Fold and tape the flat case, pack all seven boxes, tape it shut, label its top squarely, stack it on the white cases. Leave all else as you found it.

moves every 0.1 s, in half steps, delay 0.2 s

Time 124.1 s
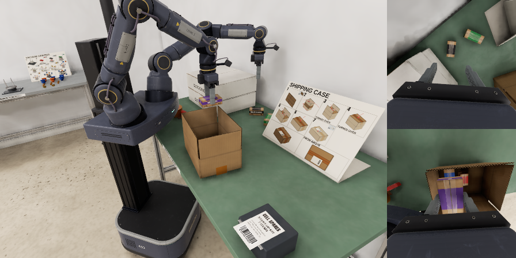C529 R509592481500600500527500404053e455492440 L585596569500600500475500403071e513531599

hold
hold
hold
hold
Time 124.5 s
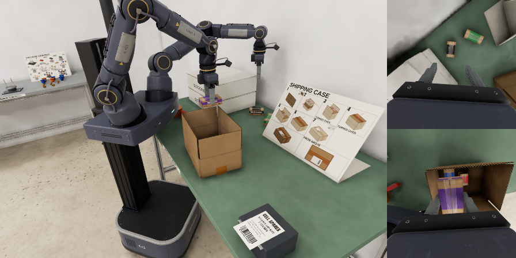C529 R509592481500600500527500404053e455492440 L585595568500600500475500403071e513531600

L497518497
L497542500
L497570500
L497586500
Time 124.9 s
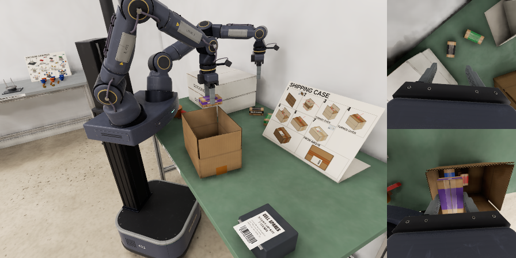C529 R509592481500600500527500404053e456492440 L585597568500600500475500403071e513531600

L497594497500502500500e512552507
L497596497e515556504
L497594497e514556501
L496594499
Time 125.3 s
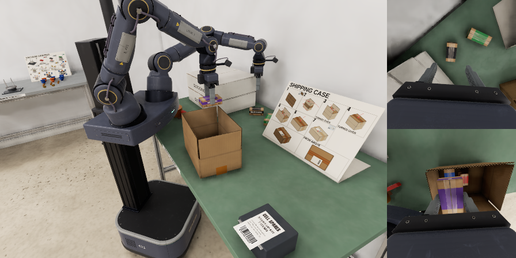C529 R509592481500600500527500404053e455492440 L585618569500600499474499403071e516543601

L497598500
L497590500501502498500
L497578497
L498556499e508544494
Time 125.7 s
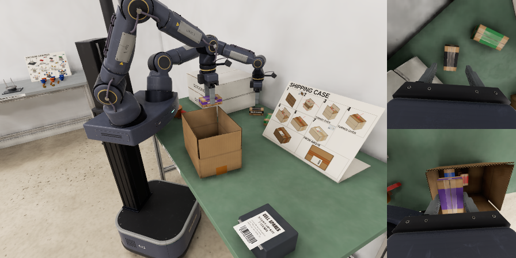C529 R509592481500600500527500404053e456492440 L585636569500600500474500403071e518551601

L498540499
L498524499
L497510500
hold
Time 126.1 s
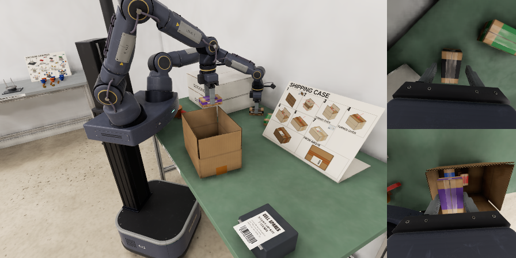C529 R509592481500600500527500404053e455493440 L585650569500600500473500404071e520560599

hold
L498496499500500500464
hold
hold
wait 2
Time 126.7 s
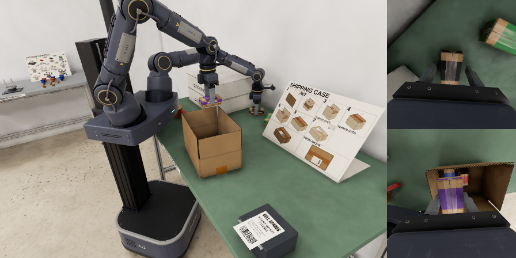C529 R509592481500600500527500404053e455493440 L585651569500600500473500404071e520561599

hold
hold
hold
hold
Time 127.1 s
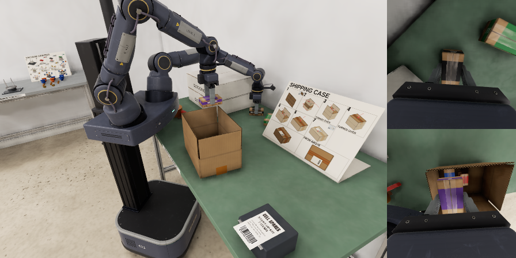C529 R509592481500600500527500404053e455493440 L585651569500600500473500404045e520561599

hold
R483496483 L498472499
R464494465 L497444495
R445490444 L486416476500508500500
R432488428 L473400454500516500500e489436504
R426486423 L464396439500522500500e490438500
